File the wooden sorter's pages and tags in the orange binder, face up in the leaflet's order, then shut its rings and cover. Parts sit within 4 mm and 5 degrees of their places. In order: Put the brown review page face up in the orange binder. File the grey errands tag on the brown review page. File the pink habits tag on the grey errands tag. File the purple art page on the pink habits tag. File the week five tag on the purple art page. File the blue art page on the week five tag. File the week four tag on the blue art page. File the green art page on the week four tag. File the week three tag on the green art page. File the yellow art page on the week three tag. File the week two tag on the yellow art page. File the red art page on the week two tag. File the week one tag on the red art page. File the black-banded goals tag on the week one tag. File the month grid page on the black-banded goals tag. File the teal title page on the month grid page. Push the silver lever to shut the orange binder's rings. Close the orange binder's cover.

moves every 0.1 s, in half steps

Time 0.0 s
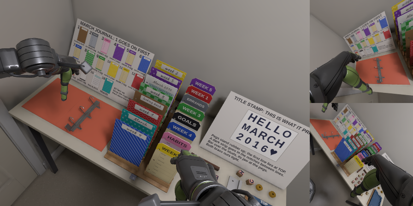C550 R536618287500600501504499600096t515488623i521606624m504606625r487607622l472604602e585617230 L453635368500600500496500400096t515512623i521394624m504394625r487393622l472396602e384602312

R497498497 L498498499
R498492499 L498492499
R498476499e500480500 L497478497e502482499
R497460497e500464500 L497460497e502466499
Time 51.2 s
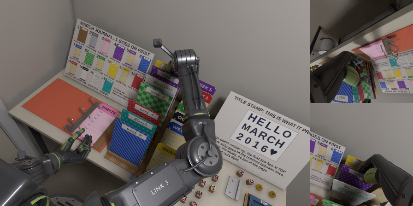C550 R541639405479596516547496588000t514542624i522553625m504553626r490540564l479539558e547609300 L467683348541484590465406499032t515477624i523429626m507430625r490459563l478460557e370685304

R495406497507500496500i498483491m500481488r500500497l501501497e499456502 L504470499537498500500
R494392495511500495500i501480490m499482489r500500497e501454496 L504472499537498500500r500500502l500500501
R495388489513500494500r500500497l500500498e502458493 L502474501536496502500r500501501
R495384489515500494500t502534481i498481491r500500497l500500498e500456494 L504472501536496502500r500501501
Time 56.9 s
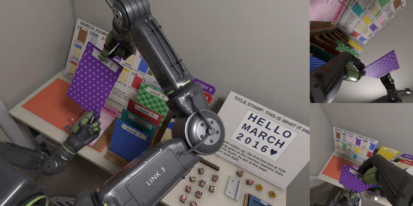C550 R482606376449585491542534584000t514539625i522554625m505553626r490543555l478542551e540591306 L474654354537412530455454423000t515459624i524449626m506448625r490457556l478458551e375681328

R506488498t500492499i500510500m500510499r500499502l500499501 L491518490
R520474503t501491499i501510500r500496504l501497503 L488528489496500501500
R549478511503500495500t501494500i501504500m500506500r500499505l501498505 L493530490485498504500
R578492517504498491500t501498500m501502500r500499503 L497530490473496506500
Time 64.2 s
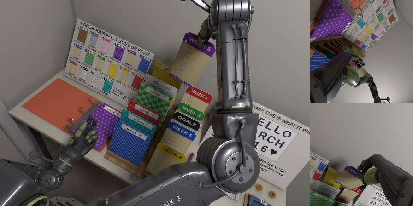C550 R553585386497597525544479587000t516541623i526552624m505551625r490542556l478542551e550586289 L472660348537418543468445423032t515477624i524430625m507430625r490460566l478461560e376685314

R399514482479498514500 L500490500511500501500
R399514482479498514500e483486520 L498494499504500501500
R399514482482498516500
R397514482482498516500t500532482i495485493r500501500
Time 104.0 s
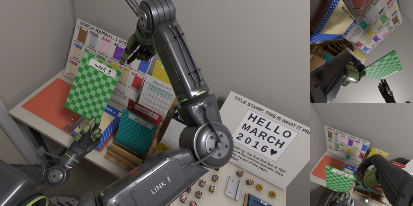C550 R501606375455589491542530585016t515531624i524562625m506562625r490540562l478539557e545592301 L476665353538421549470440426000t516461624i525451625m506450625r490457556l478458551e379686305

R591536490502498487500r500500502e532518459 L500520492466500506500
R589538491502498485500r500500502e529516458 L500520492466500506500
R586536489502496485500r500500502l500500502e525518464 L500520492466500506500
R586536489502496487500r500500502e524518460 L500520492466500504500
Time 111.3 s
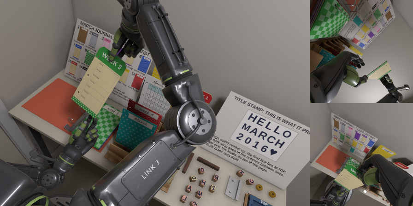C550 R489605375459587472535544583000t517541623i523553625m507551625r490543556l478542551e536589310 L472659348537415538468450419031t515476624i524430625m506430625r490460566l479461560e376685310

R477508498497500503500
Rt497531483m498484490
R499498498
hold
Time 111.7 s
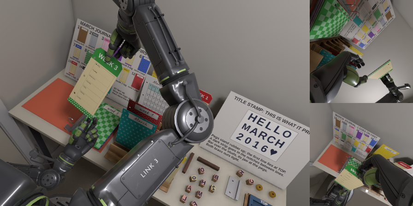C550 R486606375458586470534545582000t516541623i523553625m506551625r490543556l478542551e535590312 L472659347537415538468450419031t515476624i524430625m506430625r490460566l479461560e376685310

hold
hold
L488482495494504502500t500496500i500504500m500504500
L483466490488510503500e468496499
L493462498488514503500i500504500e478498502
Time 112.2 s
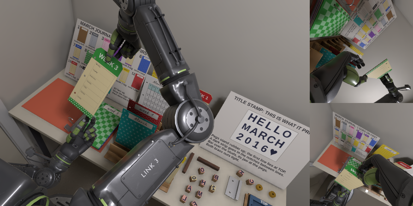C550 R486606375458586470534545582000t516541623i523553625m506551625r490543556l478542551e535590312 L471656347538417540467447422028t515475624i524432625m506432625r490460566l479461560e372685309

Rt496530484 L507464508488512501500t500497500i500504500m500504500e495500504
L510472512492508500500t500497500i500504500m500504500e505500503
L508482506i500504500
L502492501t500497500i500504500m500504500
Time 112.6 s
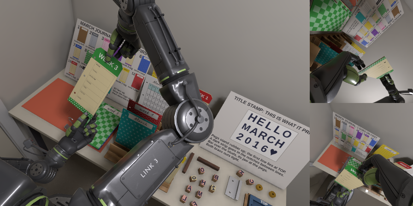C550 R486606375458586470534545582000t516541623i523553625m506551625r490543556l478542551e535590312 L472650349543420543462441428018t515470624i524437625m506437625r490460566l479461560e372685310

L500494500t500497500i500504500m501504500
Lt500497500i500504500m501504500
L498498499t499497500i500505500m500504500
Lt499497500i500505500m500504500
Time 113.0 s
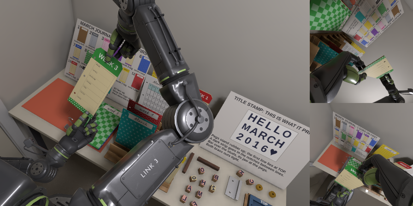C550 R486606375458586470534545582000t516541623i523553625m506551625r490543556l478542551e535590312 L472649349543420543462441428010t515467624i524442625m507442625r490460566l479461560e373685310

Lt500497500i500505500m500504500
Lt500496500i499505500m500504500
Lt500496500i499504500m500504500
Lt500496500m500504500
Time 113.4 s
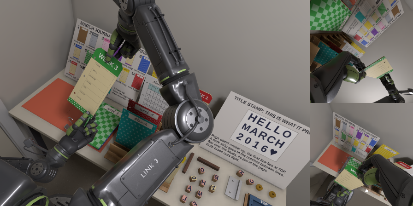C550 R486606375458586470534545582000t516541623i523553625m506551625r490543556l478542551e535590312 L472650349543420543462441428001t515463624i524448626m506447625r490460566l479461560e373685310

Lt500498500i500501500
Lt501488495i498507497m499505497r500500498l500500499
Lt503474488i497513494m499511493r500500497l501500497
Lt505465481i495518491m498516490
Rt495530483i497486493 Lr500500497
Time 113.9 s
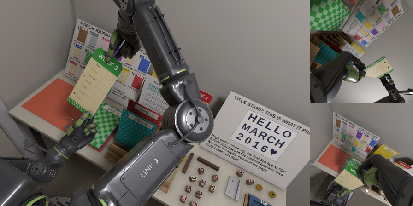C550 R486606375458586470534545582000t516541623i523552625m506551625r490543556l478542551e535590312 L472650349543420543462441428000t515461623i524450625m508449624r490460564l479461557e373685310

Li494518492r500500497l501500497
hold
Li494517491r500500497
Lt505466482i494517491r500500497l500500498
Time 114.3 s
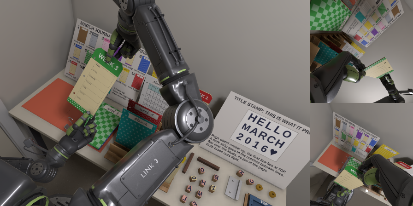C550 R486606375458586470534545582000t515541623i524552625m506551625r490543556l478542551e535590312 L472650349543420543462441428000t515461623i524450625m507449624r491460561l480461555e373685310

L499500496
Lr499499497l500499498
hold
hold
R497500497t497516493i498493497m500491495 L497500497r500499499l500499499
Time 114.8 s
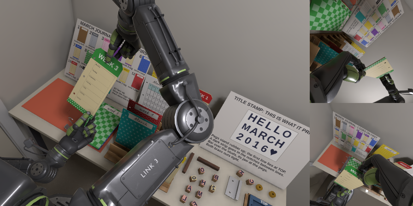C550 R486607375458586470534545582000t515541623i524552625m506551625r490543556l478542551e535590312 L473650349543420543462441428000t515460623i524450625m507449624r490459557l479460552e373685310

R497502497t501500500i500499500m500499500 L495502497
R494504495t500498500i500502500m500502500 L494504495
Rt499496500i500504500m499504500 L494508493r500499499l500499499
R502488501t498493500i501509500m500510500r500499502l500499502 L490516488
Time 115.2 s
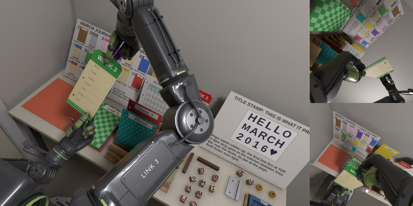C550 R486607374458586470534545582001t516537624i524554625m506553625r490543556l478542551e535590311 L472651348543420543462441428000t515460623i524450625m507449624r490458556l478459551e372685309

R515474510502500499500t499492500i500508500m500510500r500496504l500498504 L485526486496498501500
R539480526506500498500t500495500m500507500r500499505l500499503 L489534491485498504500
R560496541511502495500t500499501r500499503l501498503 L493536496474498505500
R572514548514504492500i500500501r500501504l501498503 L498534501468498505500
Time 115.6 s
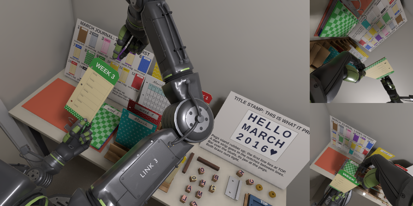C550 R492604379458587473535543584016t515531624i524562625m506562625r490541560l478540555e535589311 L470658347544425549464435433000t515460623i524450625m507449624r490458556l478458551e369685305

R575526549518504491500 L501532502468496505500
R575532549519504492500r500501503l500500502e516518489 L501532502469496507500
R573532550519504492500r500500502e514516490 L499532504467496508500
R573532550518504491500l500500501 L497530505467498508500
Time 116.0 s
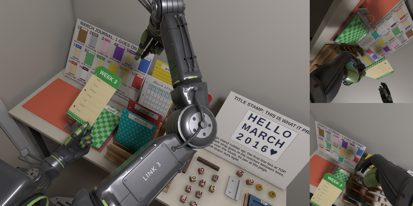C550 R511611392464592487540528587015t515532625i524562626m506563625r490542564l478538558e537592310 L470667348546444569471417452000t515460623i524450625m507449624r490458556l478458551e371685297

R571532550518504491500r500499501l500500501 L499528504469498507500e512498484
R571534550518506491500r500499501 L499530504468496505500e515500487
R573532550518506491500r500499501l501501501 L500530506466496506500
R573532550518504491500 L500530506467498508500
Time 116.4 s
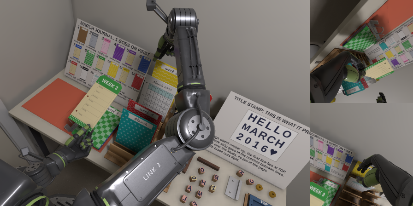C550 R528619403470595500544514588015t515532625i524562626m506563625r490540565l478539559e538597310 L470675350547466582476406474000t515460623i524450625m507449624r490458556l478458551e374685293

R570532548518504491500r500500501 L499530504469498507500
R566538547518504491500 L497530505469496507500
R558542543517504493500 L498532507468496505500
R535536527511502495500 L500540506468498505500
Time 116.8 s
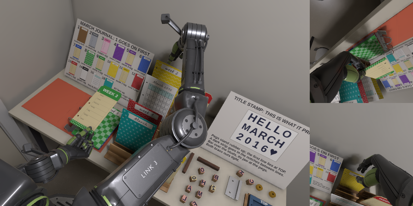C550 R544627414476596512547501588015t515532625i524562626m506563625r490540566l479539559e535601313 L470683352546489588482402497000t515460623i524450625m507449624r490458556l478458551e379685291

R510526512 L499548504473498506500
R499514502 L499540502483498505500
R498506499 L496526501
R497500497502500499500 L498514499
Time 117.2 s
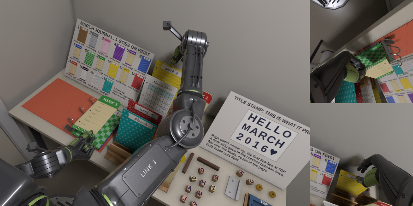C550 R546631416477596514547498588015t515532625i524562626m506563625r490540566l479539559e535604314 L471692353545503589485402510000t515460623i524450625m507449624r490458556l478458551e380685291

L498506499
hold
L498500501
hold
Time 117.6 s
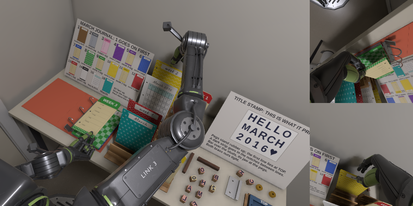C550 R546632415477596515547498588015t515532625i524562626m506563625r490540566l479539559e536604313 L471694353545503589485402510000t515460623i524450625m507449624r490458556l478458551e380685291

hold
hold
hold
R495506497 L494504500498500494500
R493516496 L490510501497500490500
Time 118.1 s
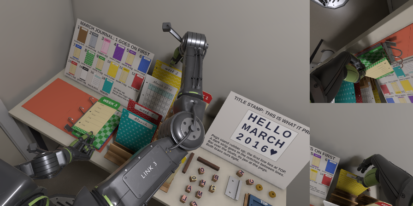C550 R546633415477596515547498588015t515532625i524562626m506563625r490540566l479539559e536605313 L470695353545502589483402511000t515460623i524450625m507449624r490458556l478458551e379685291

R492522494499502498500 L488510501497500490500
R494522493 L492508500498500492500
R496520495 L496510501
R496518495 L498510501
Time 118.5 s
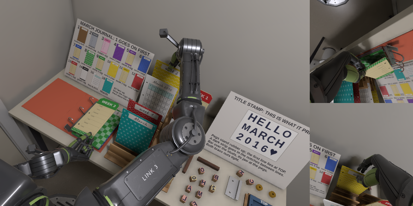C550 R545638415478597514548498588015t515532625i524562626m506563625r490540566l479539559e537608312 L469697353545502589479403513000t515460623i524450625m507449624r490458556l478458551e376685291

R497510497 L498510501499500498500
Re501494498 L496508499498500494500
L494504500494500485500e482500511
L494498502489500478500t507466482i494518491r499499500e474500524
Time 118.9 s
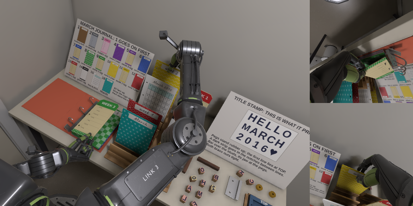C550 R546639414478596515548498588015t515532625i524562626m506563625r490540566l479539559e538608311 L469699354545502589472405516000t515460623i524450625m507449624r490458556l478458551e374685291

L496496501493500483500
hold
hold
hold
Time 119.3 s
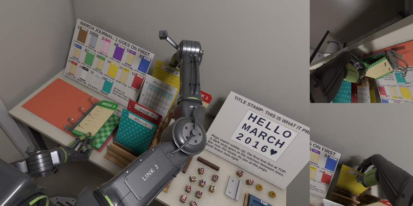C550 R545639415478597514548498588015t515532625i524562626m506563625r490540566l479539559e538608311 L468699354545501589467407518000t515460623i524450625m507449624r489457556l478458551e372685293

hold
R497500497502500499500t500506500i500494500m500495500 Lt504474488i495514493m498512493
R497502497 Lt501491497i498505498m499504498
R497502497502500499500t500506500i500493500m500495500 L496498495t500501500i500499500m500499500
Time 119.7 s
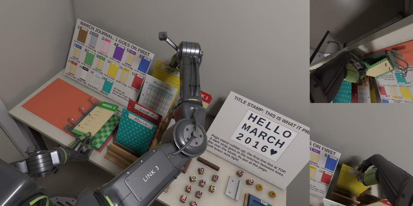C550 R545640414478596515548497588006t515536625i524557626m506558625r490540566l479539559e539608310 L469699354545501589467407518000t516462624i526450625m508449625r489457556l478458551e372685293

Rt500506500i500493500m500495500 L493498490500500500500t499502499i498496500m499497500
Rt500506500m500495500 L483492470t500504500i500494501m500495500
Rm500495500 L473482452t500516500i499480500m501482500r500502503l500502504
Rt501508498i498493498m500498499 L481460464502500499500i500482500m499483500r500502506l500501503
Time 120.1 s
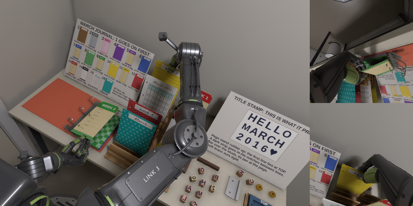C550 R545640414478596516548497588000t515539626i525553627m506554626r490540566l479539559e539608310 L465696347545502589467407518019t515471624i525438626m508437625r490458558l478459552e368684289

Rt502522490i496487495m499492495r500500498l500500498 L494440487506500500500t500509500i499487499m499488500r500501504l501502506
R498494501t505535481i494481491m499486491r500500497 L502438501519498501500r500500502l501501503e515502500
R499486502t505538478i494479490m499484490l500500497 L505448503529496500500i499500500r500500502l500500502
R498460501502500499500r500500497 L504462501533496499500l500500502
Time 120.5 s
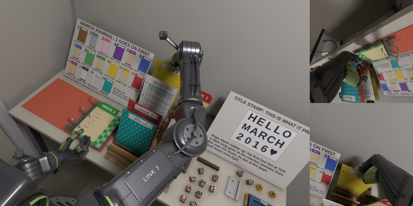C550 R545638415478596516548497588000t515542624i524552626m505553624r490540563l479539557e539608310 L466683347544488589467406503032t515476624i524430625m507430625r490459562l478460556e370684287

R498436499506500498500i493479490r500500497l501501498 L504470499535496500500r500500502
R496414493509500495500l501501498 L504472501537496500500r500500502
R494400487512500492500t506536480r500500497l501501498 L506472500537498500500r500500502l501500502
R491396484516500491500 L507472502537498500500r500500502
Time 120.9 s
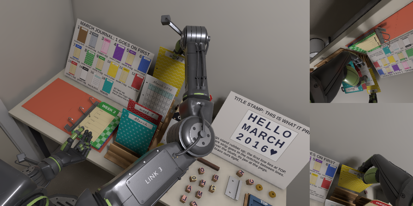C550 R545622413481596522548490587000t514542624i524552626m505553625r491540561l479540555e540601309 L467677347542466584467408480031t515476624i524430625m507430625r490459564l478461558e370684286

R491396482519500492500r500500497l500500498 L505474503535496500500
R490396480519498492500e516466475 L505474503535496500500r500501501
R488396479518500491500r499501498l500500498e513460473 L505472503535498500500
R483398478516500491500 L505472503535498498500r500501501
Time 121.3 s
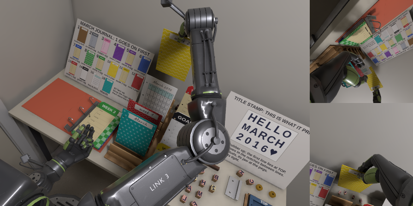C550 R544600410488593535547475585000t514542624i524552626m505553625r491540558l479540553e544594303 L469671347540445573467417455031t515476624i524430625m507430625r490460566l479461559e371685290

R476404474513500496500 L505472503537498498500
R454430465503500503500r500501499l500501499 L505474503537496500500
R433456457492498509500 L506472505535496500500
R418486455484498515500 L506470505535498500500
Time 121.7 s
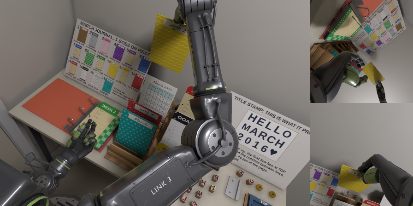C550 R532584401485592536547474584000t514542624i524552626m505553625r490542557l478541551e544588300 L471663347538424553468435431031t515476624i524430625m507430625r490460566l479460559e374685297

R412508455476498519500i493479490r500501499 L504472505535498500500
R410520455475498520500e492488507 L503478503527498500500
R410520455475496520500 L502484501518498499500
R411522453473496520500 L500490500510498499500
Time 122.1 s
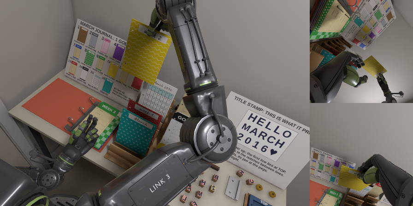C550 R512589391470594519548497588000t514542624i525551626m505553625r490542556l478541551e543586301 L472659348537416539469449420031t515476624i524430625m507430625r490460566l479460559e376686304

R412526455473498520500
R414534456475498520500
R417542458476498517500
R422548460476498517500
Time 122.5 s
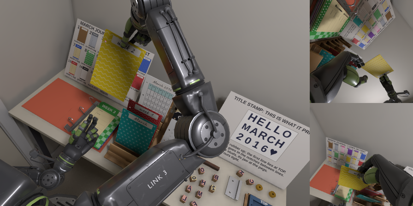C550 R494597382457590502545520587000t514542624i525551626m505553625r490542556l478541551e541588304 L472659348537415538469450419031t515476624i524430625m507430625r490460566l479460559e376686305

R427550463478498517500e495520512
R444540471483498513500
R461526480488498510500
R480510489
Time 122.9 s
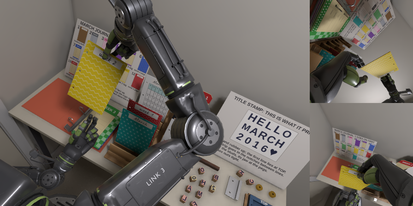C550 R483605376449585491542534584000t514542624i525551626m505553625r490542556l478541551e540592307 L472659348537415538469450419031t515476624i524430625m507430625r490460566l479460559e376686305

R492502494
hold
hold
hold
Rt506537479i492479489
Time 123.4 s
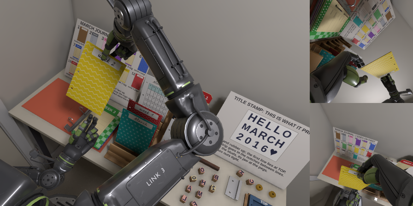C550 R483605376449585491542534584000t514542624i525551626m505553625r490542556l478541551e540592307 L472659348537415539469450419031t515476624i524430625m507430625r490460566l479460559e376686305

L502500506502500499500t500496500i500505500m500504500
L509502518506498498500e516498525
L516504527508496500500i500505500m500504500
L519506530508496500500t500497500i500505500m500504500
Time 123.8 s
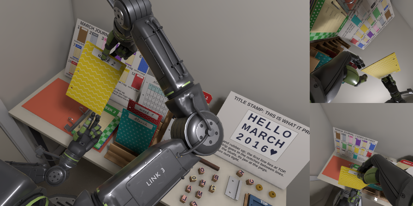C550 R483605376449585491542534584000t514542624i525551626m505553625r490542556l478541551e540592307 L474660351536414536470453417023t516473624i524435625m507433625r490460566l479460559e379686309

L516496527510496499500i500505500m500504500
L514476519512494499500t499497500i500505500m500504500
L510468512510496497500t499497500i500505500m500504500
L506476505t500497500i500505500m500504500
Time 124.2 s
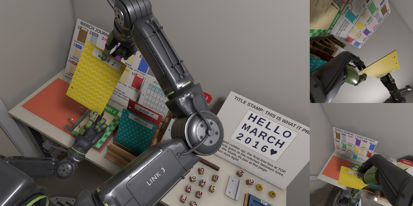C550 R483605376449585491542534584000t514542624i525551626m505553625r490542556l478541551e540592307 L478656356534411530472460413015t515470624i524441625m507438625r490460566l479460559e384685313

L502486501t500497500i500505500m500504500
Lt500497501i500505500m500504501
L498496501t500497501i500506500m500504501
Lt500496500m500505500
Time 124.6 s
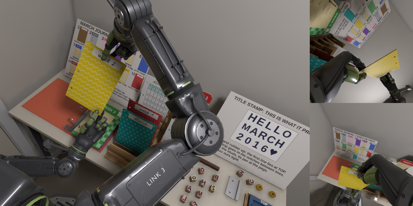C550 R483605376449585491542534584000t514542624i525551626m505553625r490542556l478541551e540592307 L478655356534411530472460413005t515466625i524448626m507444626r490460566l479460559e385685313

Lt500494499m500506499
Lt500494499m500505499
Lt500499500i500502499m500501500
Lt501487495i497509496m499505497r500499499l500500499
Lt503474488i495516493m498511493r500500497l500500497
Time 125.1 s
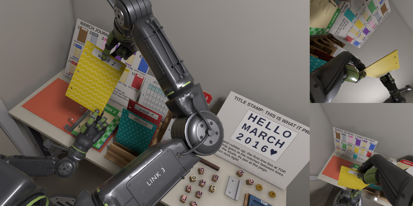C550 R483605376449585491542534584000t514541624i525551626m505553625r490542556l478541551e540592307 L478655356534411530472460413000t515463624i524450625m507448625r490460566l479460559e385685313

Lt505465481i494519491m498516490
Lr500500497
Li492518491r500500497l501499498
Li493519490l501499498
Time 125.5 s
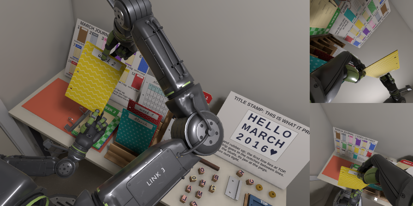C550 R483606376449585491542534584000t514542624i525550626m505554625r490542556l478541551e540592307 L478655356534411530472460413000t515461623i525450625m506449624r490460562l479460556e385685313

R498498499t503520492i496489496m500492496 Lr500500497l501499498
R496502499t500501500i500499500m500499500 L497502497r500499497l500500498
R495504497t500498500i500502500m500502500 L494504495
R494506495t500496500i501507501m500504500 L494506495r500499497l500500498
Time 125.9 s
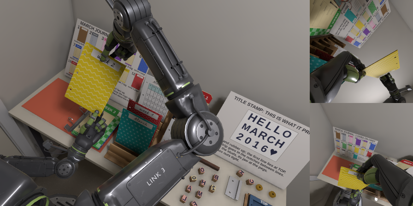C550 R482606376449585491542534584000t514538625i525551626m505555625r490542556l478541551e540592307 L478656356534411530472460413000t515461623i524451625m506449624r490459559l479460553e385685313

R501496496t501491499i500512499m500511500r500499502l500499501 L492512494
R510480499t501492499i500513499m501509500r500497503l501497503 L489524491498498501500
R529478492501500498500t501494499i499510499m501504500r500498506l500498505 L488532487490500503500r500499499l500499499
R552496472502498493500t501499500i499503499m501499500l500499503 L494530485478502502500
